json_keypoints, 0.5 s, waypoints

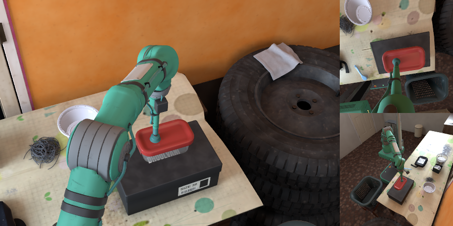R 474 512 216, -1 1 -100, 100 -1 -1, 0. Camera 130 -329 1356, 28 60 -75, 92 -39 3
{"arm": {"points": [475.5, 510.9, 336.3, 464.1, 511.7, 216.4, 484.1, 511.5, 216.2]}}

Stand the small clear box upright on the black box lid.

{"arm": {"points": [474.0, 510.8, 304.4, 463.9, 510.7, 184.4, 483.9, 510.6, 184.3]}}
